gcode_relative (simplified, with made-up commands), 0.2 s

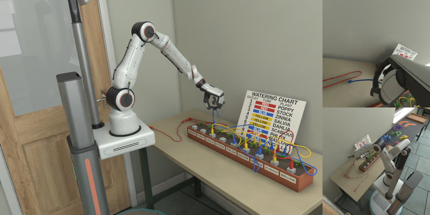R 668 53 946, -1 -5 -100, 88 -47 1, 0, tips 27 57 154, 30 72 156, 9 64 89, -14 62 79, -31 60 72. Base. Camera -261 -1296 1558, 36 87 -33, 90 -41 -10

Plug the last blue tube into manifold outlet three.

G91 G1 X-5.1 Y1.3 Z1.3 A-1.3 B1.2 C1.4 S0.4
M100 (thumb) 0.1 1.6 -1.1
M100 (index) -0.1 -1.6 -1.0
